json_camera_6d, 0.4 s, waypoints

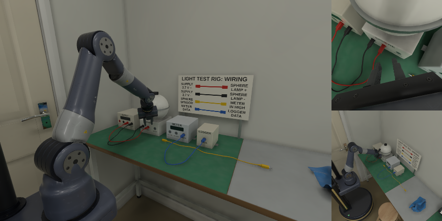R -108 78 965, -4 70 71, 97 -15 19, 30. Base. Camera 412, -2 -97 -24
{"arm": {"position": [-0.108, 0.078, 0.965], "rotation": [-0.242, -0.694, 0.678, 0.970, -0.147, 0.195], "gripper": 0.030}, "base": [0.000, 0.000, 0.000]}

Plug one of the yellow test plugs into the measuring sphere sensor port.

{"arm": {"position": [-0.031, 0.096, 0.925], "rotation": [-0.474, -0.661, 0.582, 0.868, -0.239, 0.436], "gripper": 0.030}, "base": [0.000, 0.000, 0.000]}
